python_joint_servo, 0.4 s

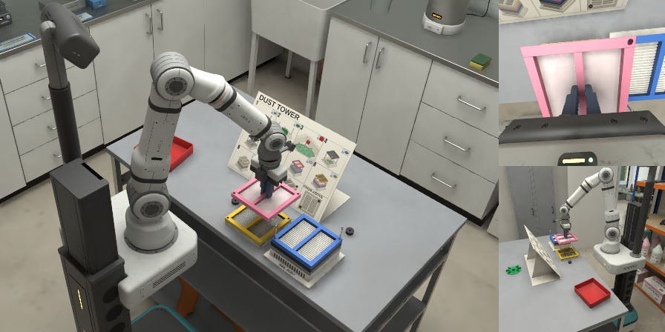R joints 29 6 130 0 44 -30, 381 -176 1013, 0 0 -100, 2 -100 0, 11. Torso joints 512. Base. Camera -685 -1038 2283, 57 50 -65, 70 -72 6
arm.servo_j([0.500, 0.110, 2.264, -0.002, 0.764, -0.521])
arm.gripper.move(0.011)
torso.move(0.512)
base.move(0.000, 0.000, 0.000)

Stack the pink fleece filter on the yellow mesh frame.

arm.servo_j([0.446, 0.257, 2.366, 0.007, 0.515, -0.475])
arm.gripper.move(0.007)
